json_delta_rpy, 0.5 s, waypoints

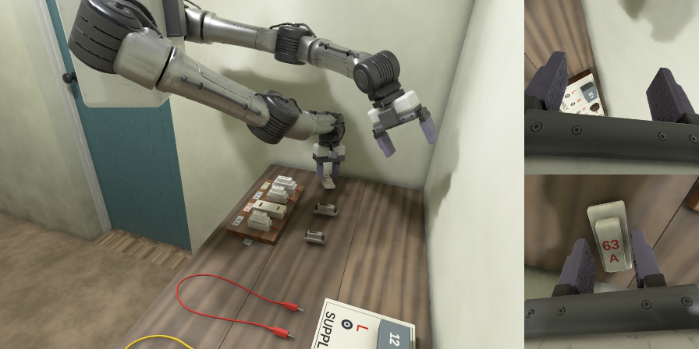R 531 111 48, 2 -14 -99, -99 -13 0, 41. L 641 -188 287, 46 -32 -83, 64 -53 56, 86. Base. Camera 324 -851 570, -1 88 -48, 100 1 -1

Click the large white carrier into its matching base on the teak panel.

{"right": {"position": {"x": 0.4, "y": 1.7, "z": -7.5}, "rotation": {"roll": 0.0, "pitch": -0.2, "yaw": 0.1}, "grip": 0.01}, "left": {"position": {"x": 0.1, "y": -0.2, "z": 0.1}}}
